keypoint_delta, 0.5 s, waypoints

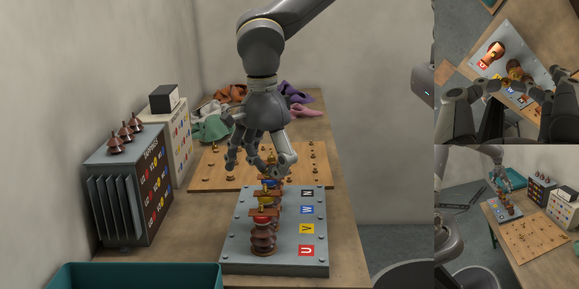R 64 391 849, -2 100 -1, -54 0 84, 16, tips 0 -22 158, 30 95 176, 0 18 160, -30 98 175. Camera 573, -4 35 94, 99 10 0

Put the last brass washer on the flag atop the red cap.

R480521448489499509504499484t500505498i500500500m500492496r500500500
